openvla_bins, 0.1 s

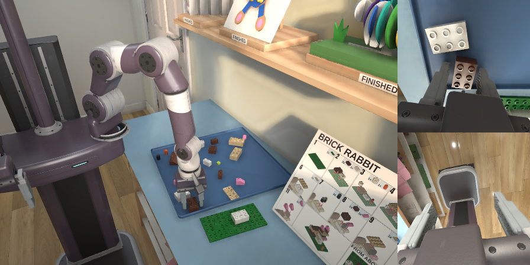R -440 174 678, 5 85 53, -90 26 -34, 94. L -21 234 994, 5 85 52, 98 -13 12, 45. Base. Camera 742, -5 -85 -52

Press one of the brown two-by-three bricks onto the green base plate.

128 128 128 128 128 128 255 128 128 128 128 128 128 15 128 128 128
